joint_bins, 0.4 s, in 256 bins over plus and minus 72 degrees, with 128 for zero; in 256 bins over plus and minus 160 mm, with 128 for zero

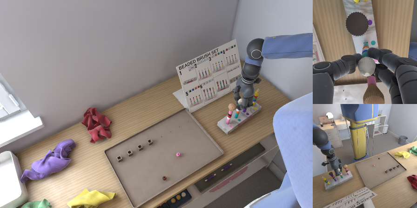R joints 87 82 -110 111 -67 -9 -44, 542 -609 159, 1 1 -100, -95 32 -1, 5, tips 0 -15 175, 15 14 177, -15 11 177. Torso joints 879. Base. Camera 133 215 1258, 50 -36 -79, -64 -77 -6

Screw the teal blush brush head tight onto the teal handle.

127 128 130 128 127 128 146 16 128 109 137 128 142 133 128 142 133 128 128 128 128
